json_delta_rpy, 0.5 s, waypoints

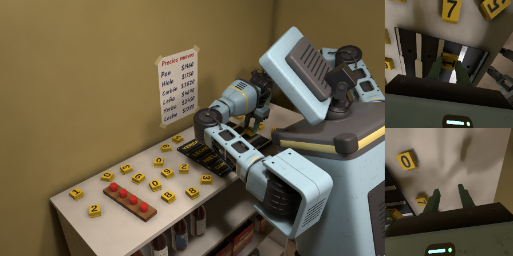R 571 -246 63, 1 1 -100, 20 -98 -1, 44. L 470 -57 53, 13 1 -99, -98 -13 -13, 33. Base. Camera -335 820 766, 70 -50 -52, -59 -81 -1

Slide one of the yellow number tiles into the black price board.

{"right": {"position": {"x": 0.2, "y": 0.0, "z": -0.2}}, "left": {"position": {"x": -1.7, "y": 4.0, "z": -14.8}, "rotation": {"roll": -0.4, "pitch": 0.3, "yaw": 0.3}, "grip": 0.22}, "base": {"forward": 0.1, "left": -0.2, "turn_left": 0.0}}
